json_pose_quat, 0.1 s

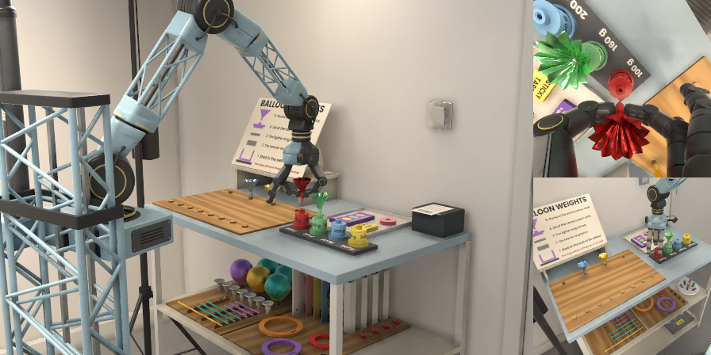R 645 -216 113, 0 0 -100, -46 89 0, 9, tips 0 -20 157, 30 95 176, 0 12 159, -30 95 176. Camera -1037 -1296 584, 79 57 -20, 58 -81 -1
{"arm": {"position": [0.645, -0.216, 0.113], "rotation": [0.000, 0.235, -0.972, -0.001], "gripper": 0.009, "thumb": [0.000, -0.020, 0.157], "index": [0.030, 0.095, 0.176], "middle": [0.000, 0.012, 0.159], "ring": [-0.030, 0.095, 0.176]}}

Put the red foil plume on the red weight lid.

{"arm": {"position": [0.644, -0.217, 0.108], "rotation": [0.001, 0.234, -0.972, -0.001], "gripper": 0.000, "thumb": [0.000, -0.017, 0.155], "middle": [0.000, 0.004, 0.156]}}
